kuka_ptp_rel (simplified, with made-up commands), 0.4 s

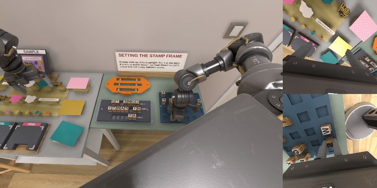R joints 68 57 -113 126 -61 -34 93, 301 -343 33, 0 0 -100, -86 50 0, 20. L joints 94 2 -133 30 -69 38 118, 701 236 205, 1 0 -100, -10 -100 0, 110. Torso joints 838. Base. Head -28 55. Camera 113 -34 717, 50 -27 -82, -47 -88 0

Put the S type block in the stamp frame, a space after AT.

R: PTP_REL {A1 3.21, A2 0.30, A3 0.47, A4 3.67, A5 -4.07, A6 1.53, A7 4.08}
R: GRIP(0.0)
L: PTP_REL {A1 0.03, A2 0.13, A3 0.22, A4 0.16, A5 -0.06, A6 -0.21, A7 -0.03}
